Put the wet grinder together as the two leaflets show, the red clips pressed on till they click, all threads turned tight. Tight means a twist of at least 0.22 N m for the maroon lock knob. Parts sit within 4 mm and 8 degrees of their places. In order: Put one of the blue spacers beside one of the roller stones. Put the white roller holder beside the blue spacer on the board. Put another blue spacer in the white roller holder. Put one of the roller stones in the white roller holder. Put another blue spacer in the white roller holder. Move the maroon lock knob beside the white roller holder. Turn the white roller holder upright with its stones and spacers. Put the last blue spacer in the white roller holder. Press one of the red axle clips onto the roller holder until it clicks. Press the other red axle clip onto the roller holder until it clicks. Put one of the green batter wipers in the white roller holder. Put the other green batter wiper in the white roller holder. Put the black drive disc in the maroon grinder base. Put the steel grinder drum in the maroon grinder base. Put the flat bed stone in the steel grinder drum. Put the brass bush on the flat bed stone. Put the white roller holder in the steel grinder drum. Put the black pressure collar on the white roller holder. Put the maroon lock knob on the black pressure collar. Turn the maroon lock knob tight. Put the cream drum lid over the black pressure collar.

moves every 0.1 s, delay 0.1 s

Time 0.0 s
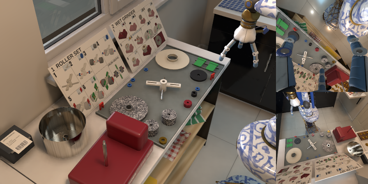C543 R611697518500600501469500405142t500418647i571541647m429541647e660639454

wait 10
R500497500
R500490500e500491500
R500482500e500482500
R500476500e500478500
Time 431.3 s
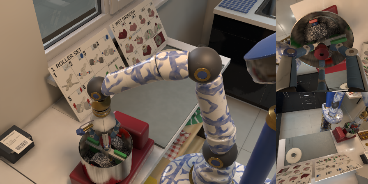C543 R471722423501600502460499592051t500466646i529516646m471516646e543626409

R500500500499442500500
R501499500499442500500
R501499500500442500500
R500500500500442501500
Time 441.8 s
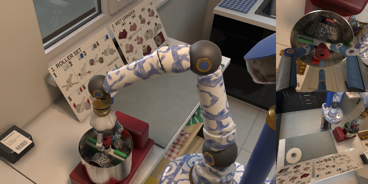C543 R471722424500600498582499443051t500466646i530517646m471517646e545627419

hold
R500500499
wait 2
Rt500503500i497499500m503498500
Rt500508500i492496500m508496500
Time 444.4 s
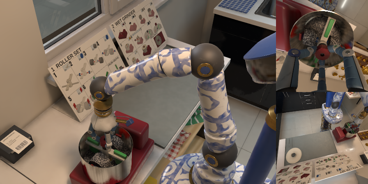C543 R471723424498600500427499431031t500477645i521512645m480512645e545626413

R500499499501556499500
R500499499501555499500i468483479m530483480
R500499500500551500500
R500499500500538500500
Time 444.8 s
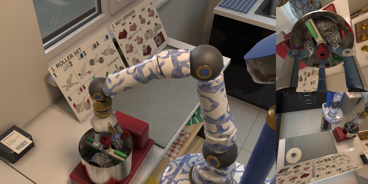C543 R471723424500600502400499506031t500477645i521511645m480512645e544626411

R500499500500526500500
R499499500500520500500t500520490i472486483m526485484
R499499500500519500500t500517491i474488485m524486486
R499499500500519499500t500516493i476489487m522487488
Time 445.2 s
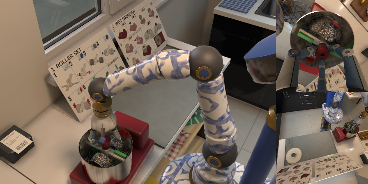C543 R471722423500600502415499553031t500477645i521511645m480512645e543626410

R500499500500519499500t500519491i473487484m525486485
R500499500500519500500t500523489i470485481m529484482
R500499500500519500500t500524487i468485479m530483480
R500499500500519500500
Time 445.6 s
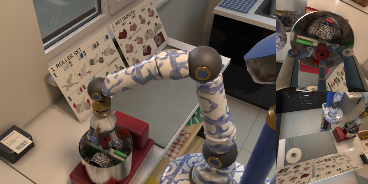C543 R471722423501600502433499574031t500476645i522511645m480512645e543626410

R499499500500519500500t500524487i467485479
R499499500500519500500
R499499500500518500500
R499499500500514500500
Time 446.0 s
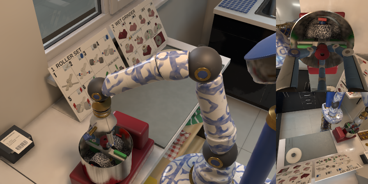C543 R471723423501600501456499590031t500476645i522510645m481512645e543626409

R499499500500509500500
R499499500500507500500
R499499500500507500500i466487478m528481480
R499499500500507500500
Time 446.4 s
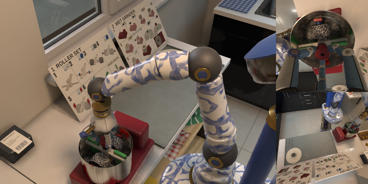C543 R471723423501600501467499594031t500476645i522510645m481512645e543626409

R499499501500507499500
R499499501500507499500
R499499500500507500500
R499499500500507500500i465488479m527480481
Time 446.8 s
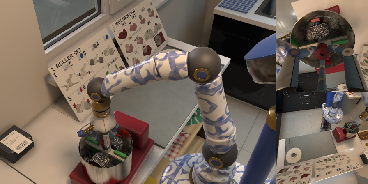C543 R471723423502600501476499597031t500476645i522510645m481512645e542626409

R500500500500498500500
hold
hold
hold
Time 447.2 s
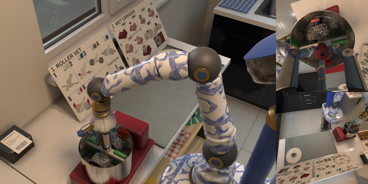C543 R471723423501600501476499597031t500477645i522511645m480511645e542626409

hold
R500500501500503499500
R500500501500505499500
hold
hold
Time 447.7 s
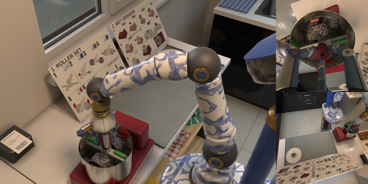C543 R471723423502600501479499598031t500476645i522511645m481512645e542626409

hold
hold
Rt501524487i465488478m527479480
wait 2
Rt500513494i481493491m514489492
Rt500501500i499500500m501500500
Rt500499500i501500500m499500500
R500500500t500499500i500501500m499501500
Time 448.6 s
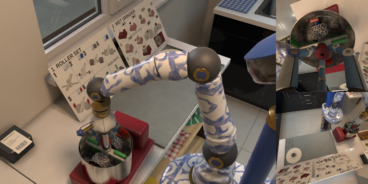C543 R472722423502600501480499598035t500474646i524510646m480513646e542626409

Rt500499500i500502500m498501500
Rt500498500i501502500m498501500
Rt500491500i506506500m491504500
Rt500489501i507506501
Rt500493501i505505501m493503501
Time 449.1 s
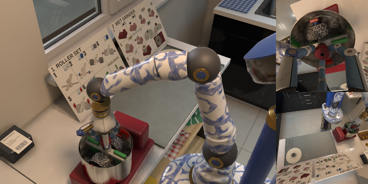C543 R471723423502600501481499598045t500468646i527514646m474515646e542626409

Rt500498501m496502501
hold
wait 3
R500493500
R500484500
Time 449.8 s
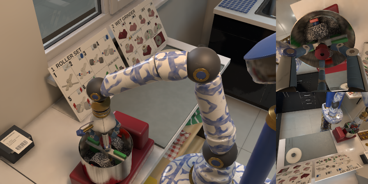C543 R471723423502600501481499598055t500464647i531518647m469518647e542626409

R500474500
R500468500
R500472500500500501500
R500481500
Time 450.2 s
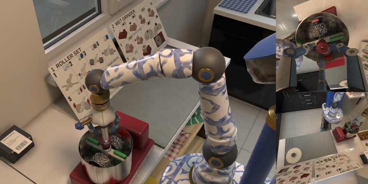C543 R471713423502600501481499598055t500464647i531518647m469518647e545625408

R500490501
hold
hold
hold
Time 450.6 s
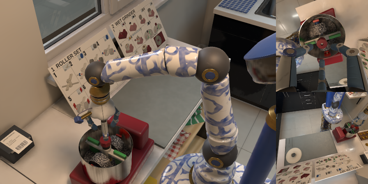C543 R471707423501600501481499598055t500464647i531518647m469518647e547625407

hold
B500496500
B500490500
B500482500
B500475501
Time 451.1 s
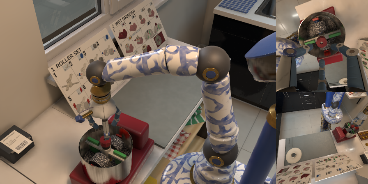C543 R474708427502600501481499598055t500464647i531518647m469518647e549625410

B500469501
B500463501
B500456500
B500451501
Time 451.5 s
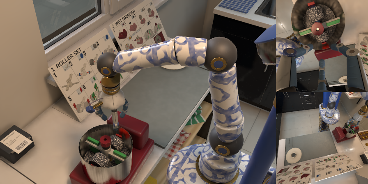C543 R482708439502600501480499598055t500464647i531518647m469518647e558625423

B501447501
B501444501
B500442501
B500440501
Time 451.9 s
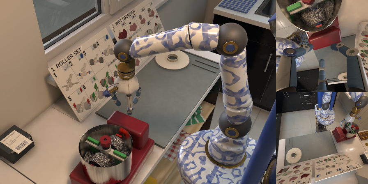C543 R495708459502600501480499598055t500464647i531518647m469518647e571625443

B500439501
B500438501
R500500500 B500439501
B500442500
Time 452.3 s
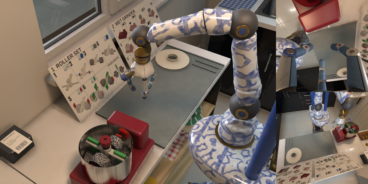C543 R509707481501600501480499598055t500464647i531518647m469518647e585625465

B500445500
B501448501
B501452501
B500458501
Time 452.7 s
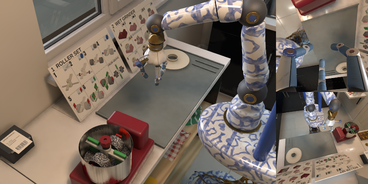C543 R520707498501600501480499598055t500464647i531518647m469518647e594625479

B500463501
B500470501
B500476500
B500484500
